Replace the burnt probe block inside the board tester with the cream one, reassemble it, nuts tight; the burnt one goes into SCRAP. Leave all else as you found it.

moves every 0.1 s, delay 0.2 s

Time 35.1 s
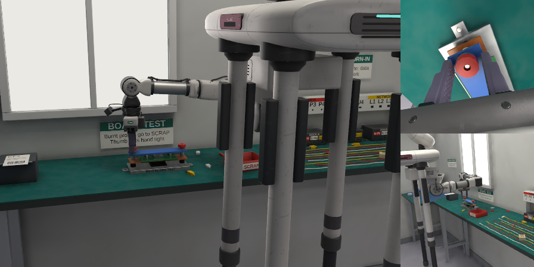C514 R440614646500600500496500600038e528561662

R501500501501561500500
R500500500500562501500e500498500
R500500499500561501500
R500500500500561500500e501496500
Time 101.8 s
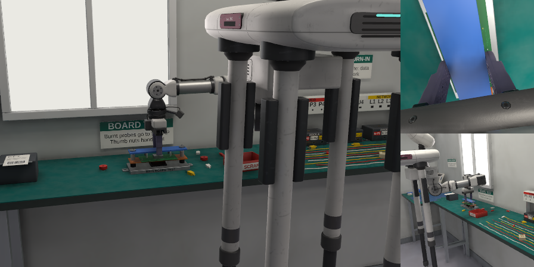C514 R462617651500600500528500404047e551556664

R500493500
hold
hold
R499493499
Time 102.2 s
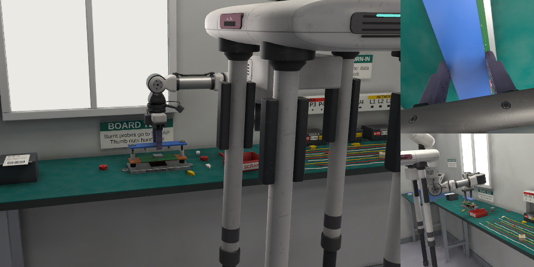C514 R462612652500600500528500404047e551554664

R498486498
R495479494e495488499
R491478489e490487499
R483485479e480488498
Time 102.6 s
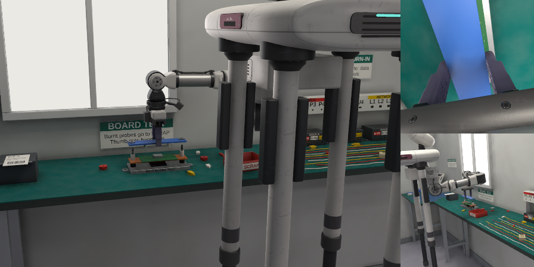C514 R461609651500600500528500404047e551553663

R477496471
R471506464
R468510461
R467513458e457504493
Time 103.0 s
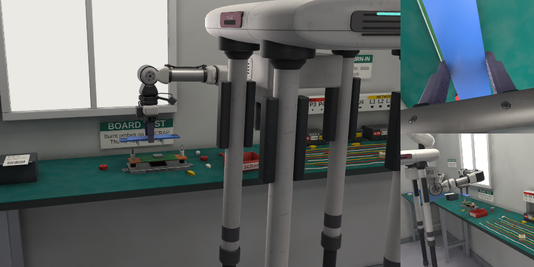C514 R456604644500600501528500404047e543549663

R466513458e458503491
R466513459500500501500e456504488
R466514459e457506486
R468515459e458506484
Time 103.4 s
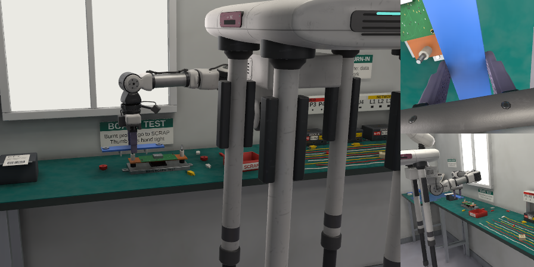C514 R443608628501600500528500404047e526550660

R469517461e459508482
R474523468e466512484
R481530476e474517487
R490530487e486515493
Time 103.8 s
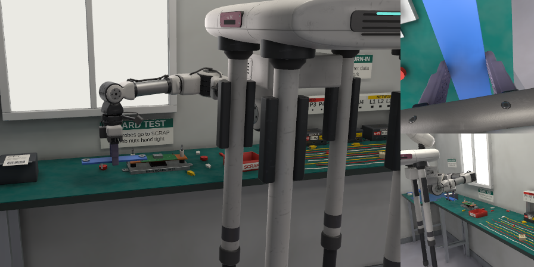C514 R428615610500600500528500404047e509552654

R496526495
R499518499
R500512500500500500514
R500506500
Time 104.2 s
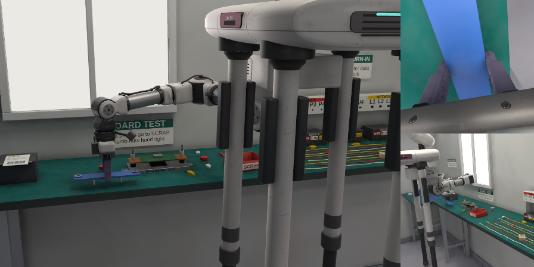C514 R424627605500600500528500404047e502558650

hold
hold
hold
hold
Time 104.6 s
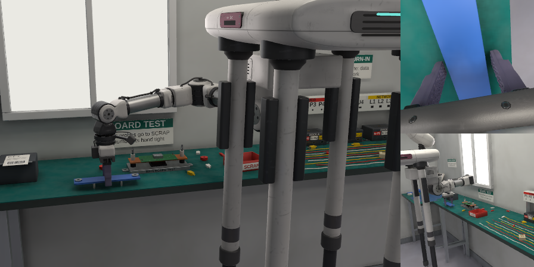C514 R424629605500600500528500404061e501560650

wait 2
R500493500
R500486500500500500484
R500480500
R502478502
R508475510e512484506
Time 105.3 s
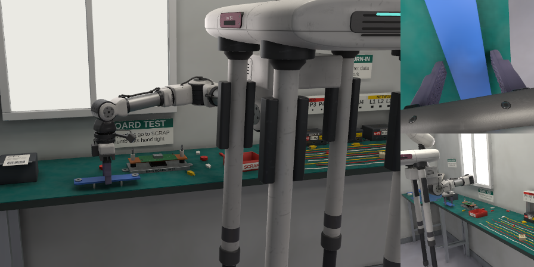C514 R424626605500600500528500404061e502559650

R515473519
R524477529
R530484536
R532487540e544493518
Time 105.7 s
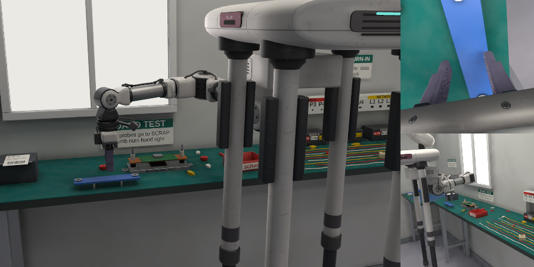C514 R426618608500600500528500404045e506554652

R532487541e543493515
R532486540e544494513
R532487540e542494510
R532487540e543494508
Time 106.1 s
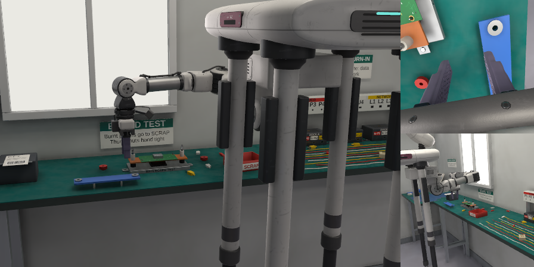C514 R438611622500600500528500404045e522551659

R532487540e542496506
R531488538e538498504
R528490535e534497502
R521497526e525500501
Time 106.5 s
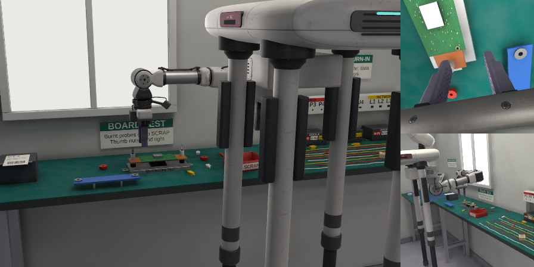C514 R450606638499600500528500404045e540549662

R514505518e516501500
R507510509e509506501
R503510504e504506501
R500506500e501504501
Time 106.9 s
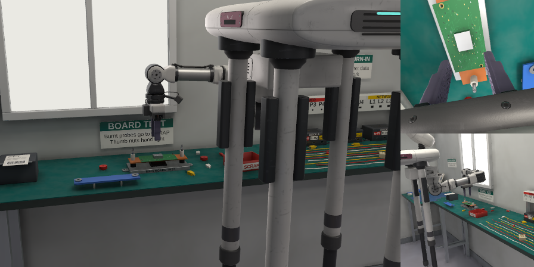C514 R461604651500600500528500404045e550549663

Re499500500
hold
hold
hold
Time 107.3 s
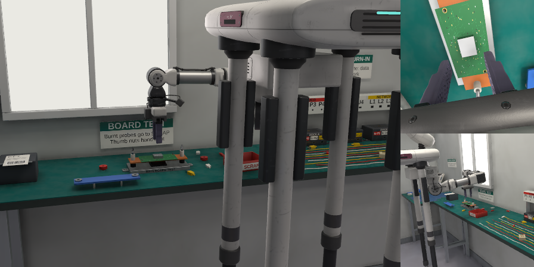C514 R462606652500600500528500404045e551551663

R500505500
R500512499
R500521499
R500526499
R500525500
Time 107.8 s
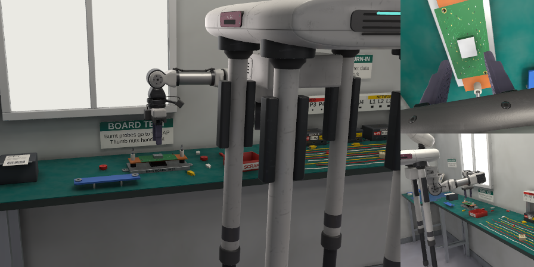C514 R462607652500600500528501404045e551552663

R500521500e501509501
R500516500e499504500
R500513500
R500508500
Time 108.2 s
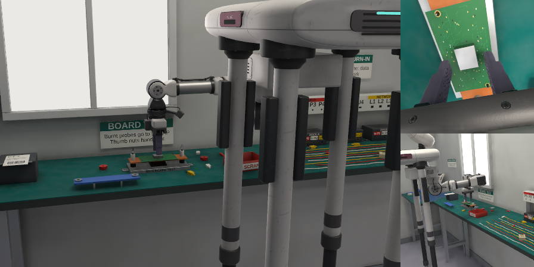C514 R462618651500600500528500404045e551557664

hold
hold
R500500500500500500460
R500501500499500500460
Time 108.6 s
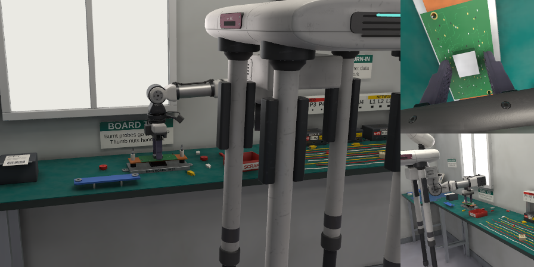C514 R462621651500600500528500404045e551558664

R500500500499500500460
R500500500500500500460
R500500500501500500472
hold
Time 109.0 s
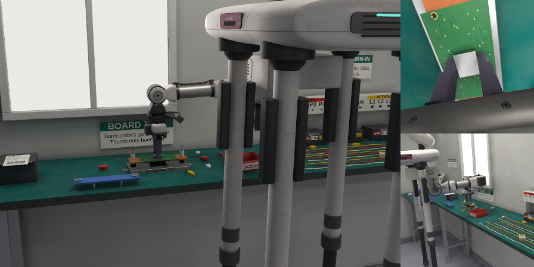C514 R462621651500600499528500404027e551558664

hold
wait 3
R500495500
R500488500
R501480498
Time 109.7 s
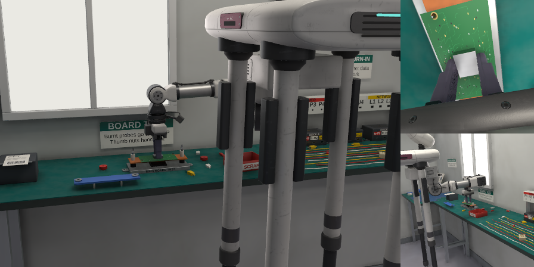C514 R462621651500600500528500404027e551558664

R502475495
R504474486
R507477476e504486499
R511487463e504488499
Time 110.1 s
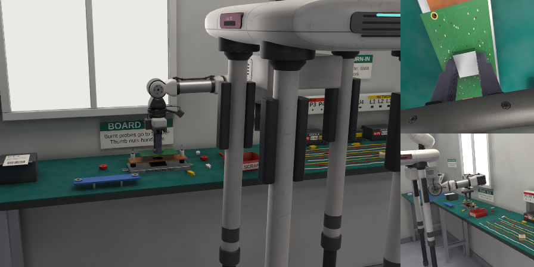C514 R462615651500600500528500404027e551555664

R514498455e504494500
R514513455e499502500
R511524462
R508536474
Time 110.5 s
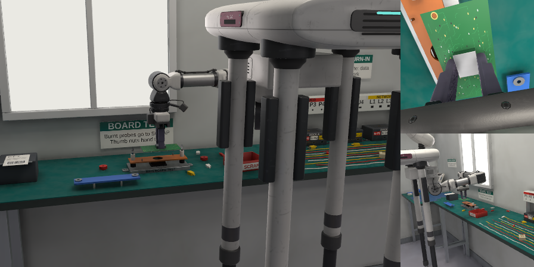C514 R465609640500600501528501404027e553551663

R504542485
R502539494
R500530498e498512501
R500520500
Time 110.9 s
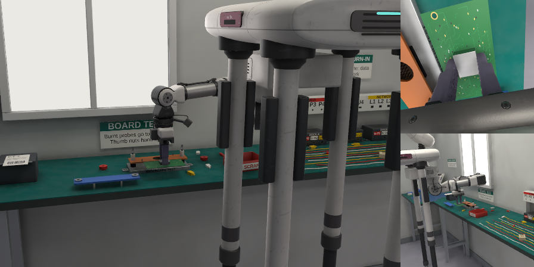C514 R470621626500600500528500404027e551557664

R500512500500500500514
R500507500
hold
hold
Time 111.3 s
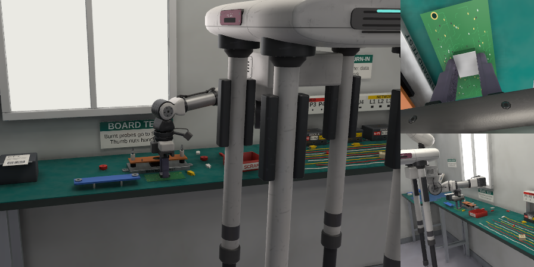C514 R470631625500600500528500404027e550561664

hold
hold
R500494500
R500486500500500500534
R500478501
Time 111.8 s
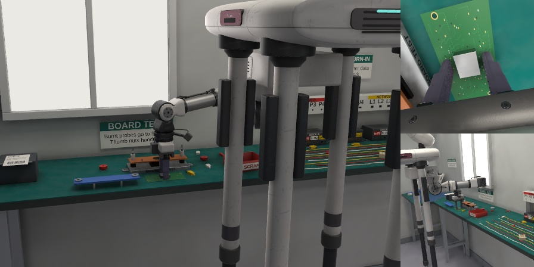C514 R470631625500600500528500404040e550561664

R499472504
R496465512
R493461523
R490463533
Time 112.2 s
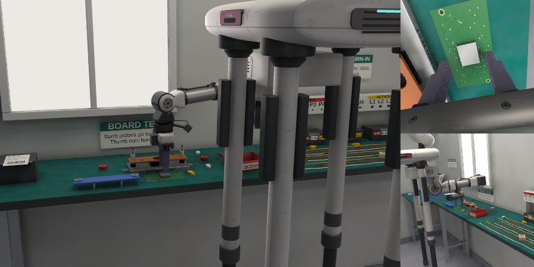C514 R470624626500600500528500404048e551558664

R488468540
R488474542
R488478540e498491498
R491488530500500500500e497493498
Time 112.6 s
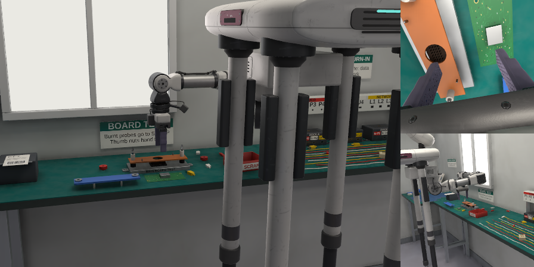C514 R465608640500600500528500404074e552552664

R493498521
R496506511
R499510504
R500507500
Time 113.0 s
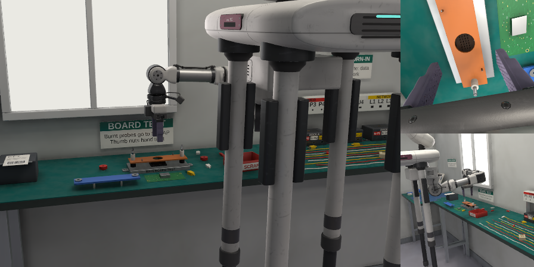C514 R462604651500600500528500404074e551550663

hold
hold
hold
R500506500
R500513500
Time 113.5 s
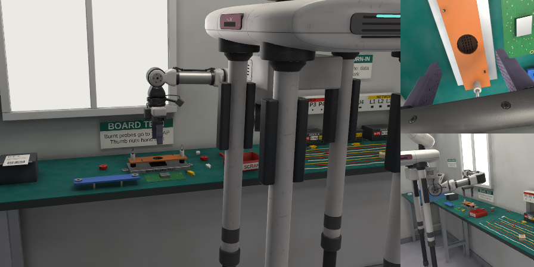C514 R462606652500600500528500404074e551552663

R500523500
R500529499e499511501
R500529499e499511501
R500525500
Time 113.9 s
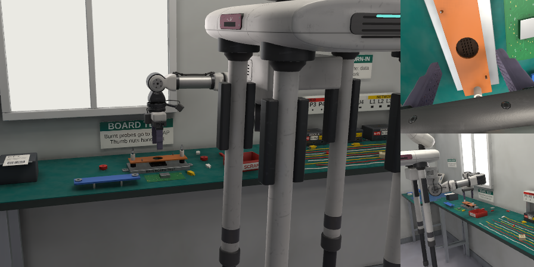C514 R462613652500600500528500404074e551554664

R500520500
R500515500
R500508500
hold
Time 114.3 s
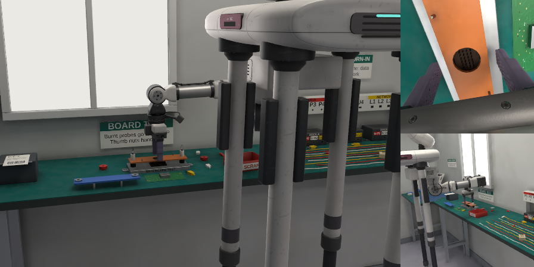C514 R462622651500600500528500404074e551559664

hold
R500499500500500500460
R500500500500500500460
R500500500500500500460
hold
R500500500500500500460
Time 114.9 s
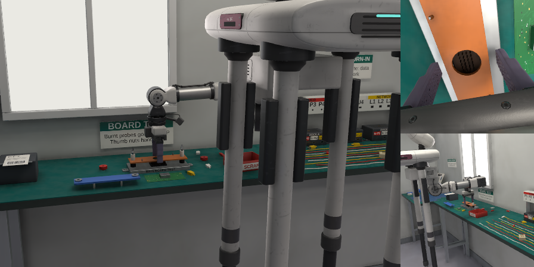C514 R462623651500600500528500404074e551560664

R500500500500500500490
R500500500500500500490
R500500500500500500490
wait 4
R500497500
R500493500
R500489500
R500486500
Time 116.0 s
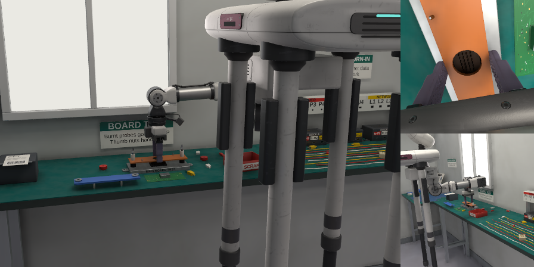C514 R462623651500600500528500404057e551560664

R500483500
R500482500
R500482500e500488499
R500483500
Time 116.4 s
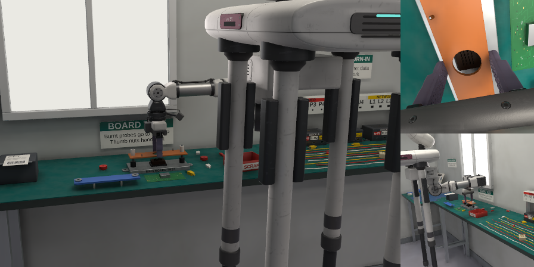C514 R462618651500600500528500404057e551558664

R500485500
R500488499
R500492500
R500497500
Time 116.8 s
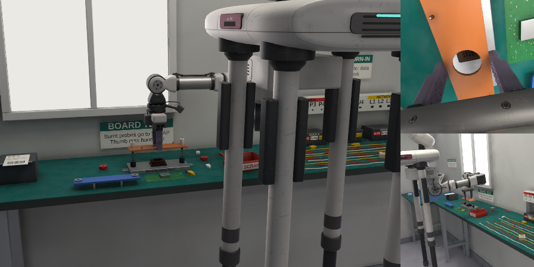C514 R462612651500600500528500404057e551554664

hold
hold
hold
R494498497
R487497494
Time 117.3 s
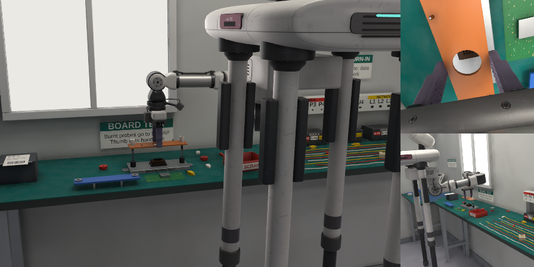C514 R462610651500600500528500404057e551553663

R476495488
R467493484e465494497
R458491479e455492494
R452490476e450494491
